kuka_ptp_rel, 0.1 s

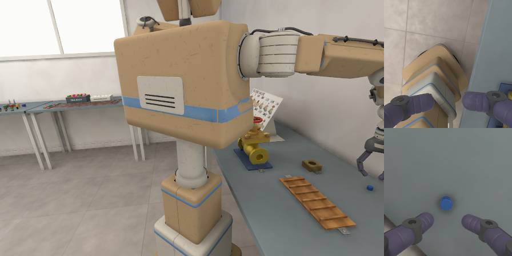R joints 86 51 -127 54 -54 20 6, 397 -553 67, 0 1 -100, -8 100 1, 29, tips 0 -23 146, 0 22 146. L joints 132 35 -117 123 -71 28 -38, 327 249 317, 0 0 -100, 84 -54 0, 25, tips 0 21 130, 0 -20 131. Torso joints 637. Base. Camera -495 -432 504, 72 60 -34, 63 -78 -5

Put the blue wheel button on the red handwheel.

R: PTP_REL {A1 -1.81, A2 -0.90, A3 0.13, A4 -1.70, A5 1.26, A6 0.55, A7 0.05}
R: GRIP(29.4)
L: GRIP(25.4)
